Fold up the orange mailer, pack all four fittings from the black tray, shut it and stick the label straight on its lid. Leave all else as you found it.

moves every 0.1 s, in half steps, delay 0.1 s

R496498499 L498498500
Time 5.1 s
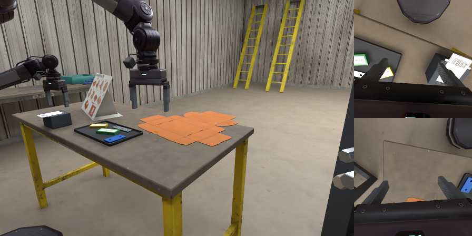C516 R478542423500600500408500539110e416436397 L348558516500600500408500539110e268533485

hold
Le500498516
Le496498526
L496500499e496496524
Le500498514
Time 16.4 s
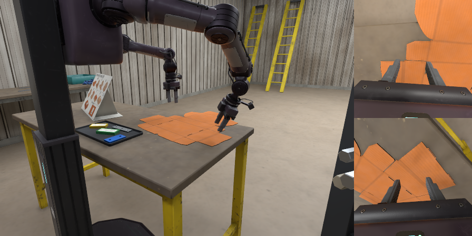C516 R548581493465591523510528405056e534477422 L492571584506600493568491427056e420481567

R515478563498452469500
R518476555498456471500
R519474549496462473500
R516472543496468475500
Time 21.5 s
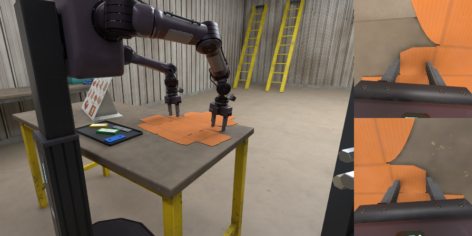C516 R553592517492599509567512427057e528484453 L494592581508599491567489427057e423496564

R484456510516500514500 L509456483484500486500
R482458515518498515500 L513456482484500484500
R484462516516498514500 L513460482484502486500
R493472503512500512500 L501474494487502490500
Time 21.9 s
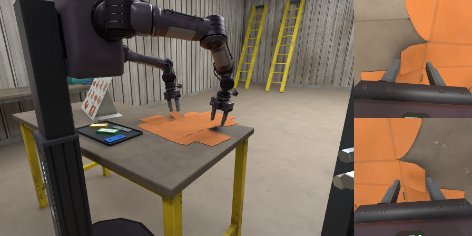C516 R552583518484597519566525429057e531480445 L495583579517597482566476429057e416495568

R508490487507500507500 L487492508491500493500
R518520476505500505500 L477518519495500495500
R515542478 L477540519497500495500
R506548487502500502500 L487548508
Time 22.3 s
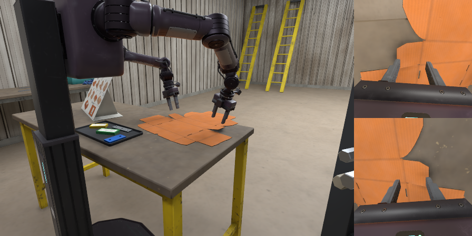C516 R553582517478594524564533431056e532481442 L494582581522594476564467430056e413495570

R496540499 L498542498
R489524508504500501500 L508522489498500498500
R484502512504500501500 L511502481496500497500
R484480512506500503500 L511480481497500495500
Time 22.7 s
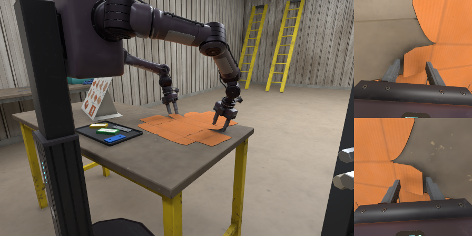C516 R553591517476594526563535431056e531486444 L494591581523594474564465431056e415498567

R484464514507500505500 L509462483495500493500
R479454517507500507500 L513454480493500493500
R477454519507500507500 L516456476493500495500
R474458524 L520460471495500495500
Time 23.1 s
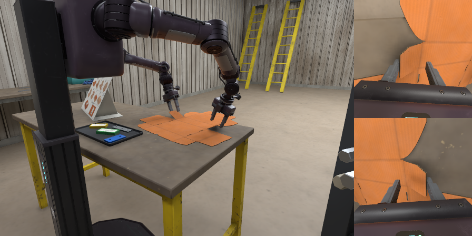C516 R550585519473592530562540433056e532484441 L496585578527592471562460432056e413497569

R472466528 L525464467
R467474534 L527474466
R467486532 L528486464
R467498530 L528498464
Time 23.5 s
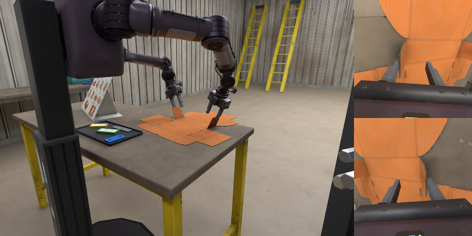C516 R545577526472591532561542433056e532481442 L502578572529591469561458433056e414496569

R467508530 L525506465
R472516528 L523516469
R474520526 L522522471
R476524523 L520526475500500500500
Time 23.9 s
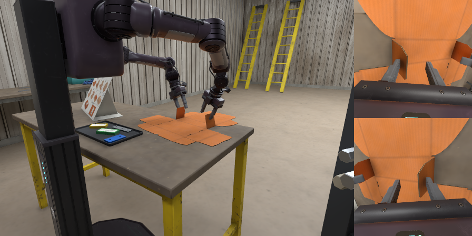C516 R538579533472591531561542433056e530483447 L508579565529591469561458433056e419497566

R479528517 L515526478
R482528513 L511528481
R484526510 L508526485
R489522506 L504522486
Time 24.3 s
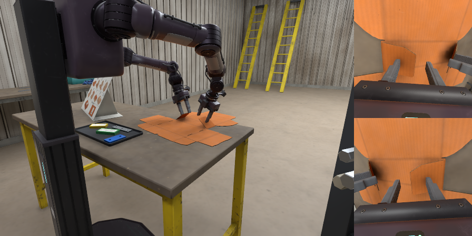C516 R534585537472591531561542433056e527487452 L513585561529591469561458433056e425499561

R493518505 L501518490
R494514501 L499512494
R496510499 L498508498
R496510499 L499510496
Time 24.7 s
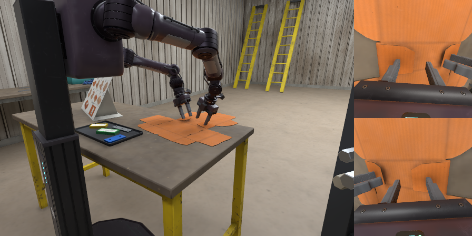C516 R533589538472591531562542433056e526489454 L514589559529591469561458433056e427500559

R496506499 L496506497
R503480492 L491480505
R511452481500500500500 L482450513500500502500
R525428467493500493500 L470428528507500507500
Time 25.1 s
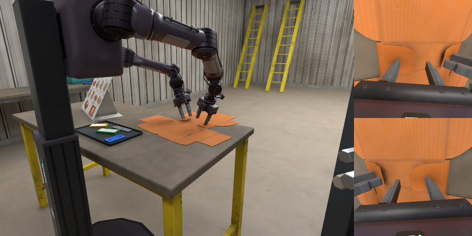C516 R533588538472591531562542433056e526489454 L513588560528591469562458433056e427500560

R529424454484500486500 L455426534516500513500
R520438432480500483500e516440476 L433438527520500517500
R505456414482500485500 L415454516518500517500e457472534
R485474407484500487500 L408472496514500514500e444466536
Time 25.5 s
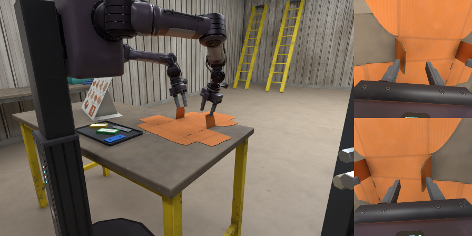C516 R539573528480595522565530430056e531477446 L504574566520596479565471430056e419493568

R469488407487500490500 L404488478512500512500e440458534
R457500409491500493500 L404502464509500509500e444470526
R450504412493500493500 L407506458505500507500e439488519
R446508413493498495500 L407508456505500507500
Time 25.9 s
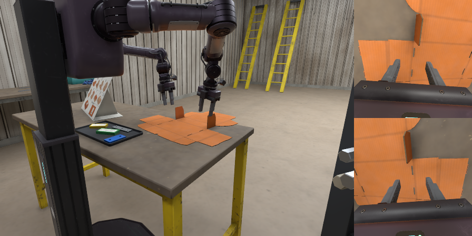C516 R534570508489598514566518427056e535471431 L484570563512599488567483428056e404486575

R448508415493498495500 L409508458505500507500
R447512417493500495500 L411512457505500505500
R447518417494500497500 L413518457505502505500e453496505
R452532428496500497500 L423532460e465492503
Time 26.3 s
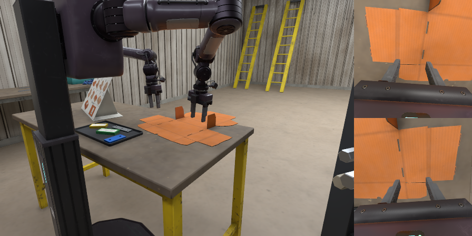C516 R523572490493599509567511427056e536471417 L464572553508599492568489427056e390486577

R458544441 L439544465500500502500e472504500
R468542459 L454542471
R478532472 L469532479
R486516486 L483518489
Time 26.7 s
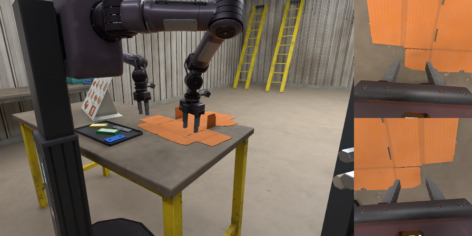C516 R514580477494600507568509427056e535475409 L451580545506600493568491427056e383487578

hold
hold
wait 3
R500500500 L500498500
R502500502
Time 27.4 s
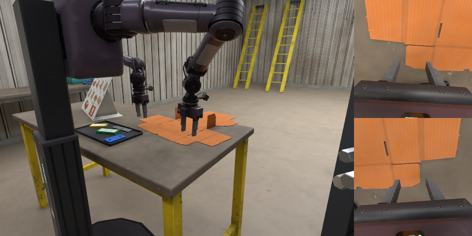C516 R512583475494600507568509427056e535476408 L449583544506600493567491427056e382488577

hold
hold
hold
R496516499 L501516496
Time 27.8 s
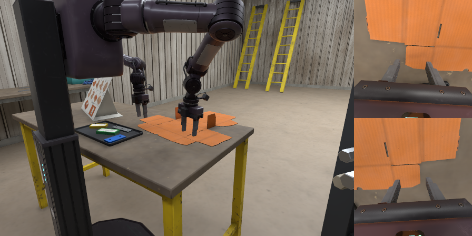C516 R513583475494600507568509427056e535476409 L449583544506600493567491427056e382488577

R494534501 L503534492
R492542503 L503542492
R493540505 L503540494
R495530503 L503530494
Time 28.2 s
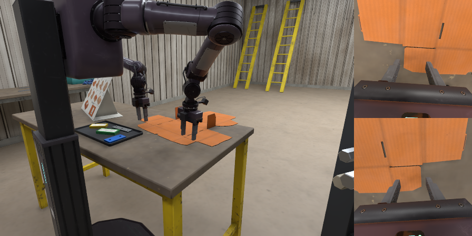C516 R512589476494600507568509427056e535479411 L450589543506600493567491427056e384491577

R496518501e501504518 L501520494
R491508505e501502518 L505508491
R488502510 L508502487
R488502510 L508500489
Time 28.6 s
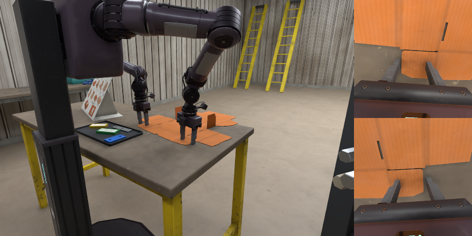C516 R511594477495600507568508427057e535481415 L451594542506600493567491427056e386493576

R491500509
R491494507503500505500 L503494494496500497500
R491486507507500507500 L503486494495500495500
R491476507511500508500 L505476495491500491500
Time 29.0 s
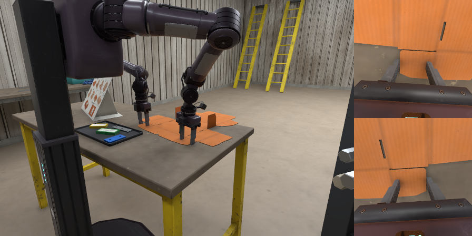C516 R511594477495600506567508427057e535481416 L451594541505600494568492427057e387494576

R491468507513500510500 L505468491490500488500
R488462510514500512500 L506462487488500486500
R486458514516498514500 L510458485484500486500
R483458518518498515500 L515456482482500485500
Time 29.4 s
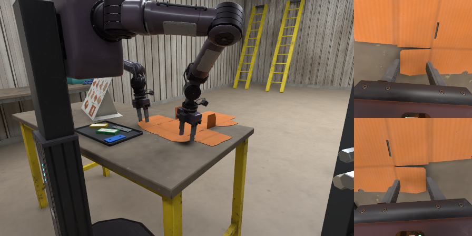C516 R510588478489599513567517427057e534479409 L452588541512599488567483428058e381491576

R484462516518500515500 L514462484484500486500
R495474503514500512500 L503474496488500488500
R510492489509500507500 L488490510491502491500
R517518478505500505500 L481520521495500493500
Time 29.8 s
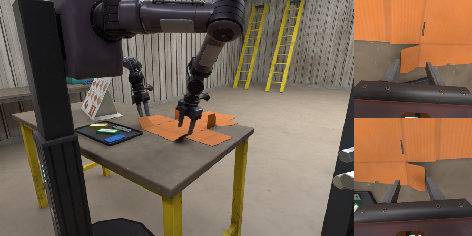C516 R508580480480595523565530430056e533477400 L453580539520595478565470430056e373488576

R516542476503500505500 L481544521497500495500
R508550487 L488550510e502508498
R500542502502500500500 L498542498498500500500
R490524511502500500500 L508522489498500498500
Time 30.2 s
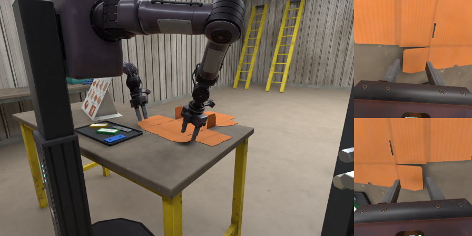C516 R512588476477594525564534431056e532479397 L450588543523594475564466431056e369489575

R484504514504500503500 L511502483496500497500
R484480514505500505500 L513480484497500495500
R484464512507500505500 L510464485495500493500
R481454517507500505500e499486492 L515456480493500493500
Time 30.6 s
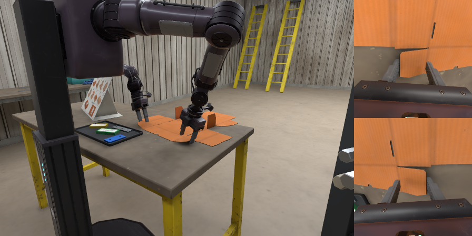C516 R510590478476593526563536431057e532481399 L452590541524593473563464431057e371490575

R479456519507500505500e501484496 L517456478493500495500
R476460525 L522460473
R474466528 L527464470498500498500
R469476532 L527476466
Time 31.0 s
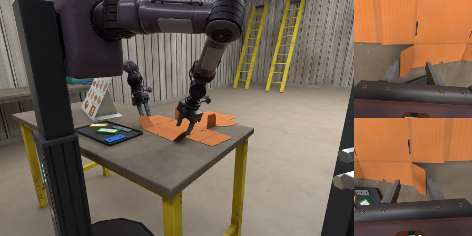C516 R505580483472591532562542433056e532478397 L456580536528591469562458433056e370488576

R469486534 L529488466
R469498534 L527498466
R469508532 L527506468
R472516528 L525516469
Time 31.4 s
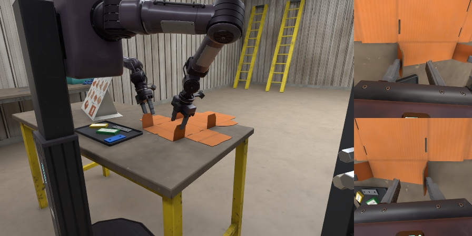C516 R499577490472591531562542434056e534478404 L463577529529591469561458433056e378490576

R474520524 L522522471
R476524523 L520526475
R479528519 L517528478
R484528516 L513528482
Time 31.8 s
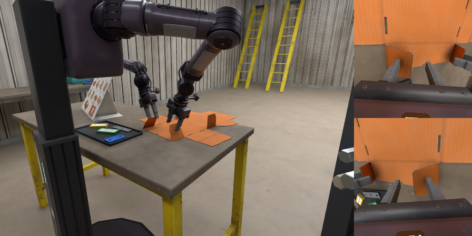C516 R493582496472591531562542433056e535482412 L468582523528591469561458433056e385495575

R486526512e500514528 L510526485
R491522509e501508522 L505524491
R493520505 L503518492
R496514501 L501514496
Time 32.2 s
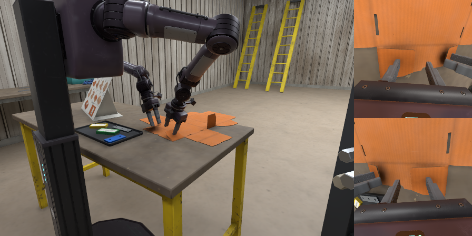C516 R491588499472591531562542434056e535485418 L471588520528591469561458433056e389498574

R496510499 L500510498
hold
R498506498 L498504500
R503480492 L493480505
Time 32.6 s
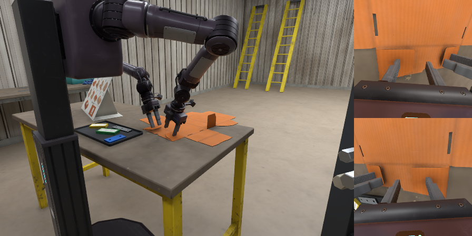C516 R490589499473591531562542433056e534486419 L471589519528591470562458433056e390499574

R513452482500500502500 L484450516500500500500e482468512
R525430469493500495500 L472430528509500507500
R532426458484500486500 L460428537516500514500
R535434455477500478500 L460434539521500519500
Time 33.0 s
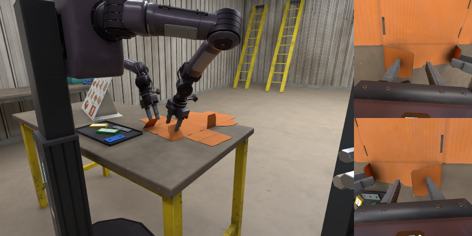C516 R494580496474592529562539432056e535480413 L468580523526592472563461432056e387493576

R536444459473500476500 L462444539525500524500
R529460470477500478500 L471460532523500522500e546456505
R519476481480500483500 L483474522520500517500e550458501
R508488489 L491488509512500512500e538472500
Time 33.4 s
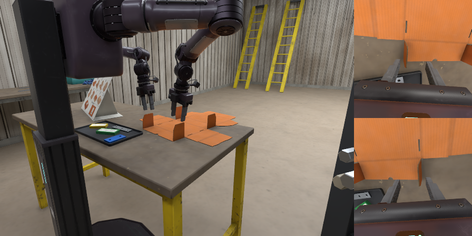C516 R501568487489598513567517428056e536472415 L461568531512598487567483428056e392484578

L494496501
hold
hold
hold
